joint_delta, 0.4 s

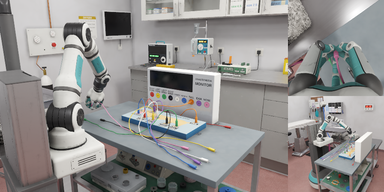R joints -45 26 106 48 36 86, 410 505 72, -7 55 -83, 20 -81 -55, 8, tips 0 -13 143, 12 -4 142, 7 9 143, -7 9 142, -11 -4 142. Torso joints 602. Base. Camera -259 -909 537, 59 77 -26, 79 -61 -2

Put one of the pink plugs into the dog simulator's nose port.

R572497405331609515492t500507496i483504487m495489493r506492494l518503487
